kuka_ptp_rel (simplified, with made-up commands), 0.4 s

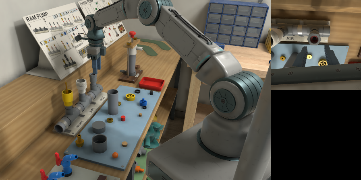R joints 3 60 11 54 -10 67 -33, 742 23 948, 0 0 -100, 65 -76 0, 42. Torso joints 564. Base. Camera -204 589 1433, 67 -57 -48, -64 -77 4

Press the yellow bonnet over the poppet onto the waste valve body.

PTP_REL {A1 6.56, A2 -5.05, A3 -0.54, A4 19.14, A5 -0.58, A6 -14.09, A7 -3.48}
GRIP(65.0)
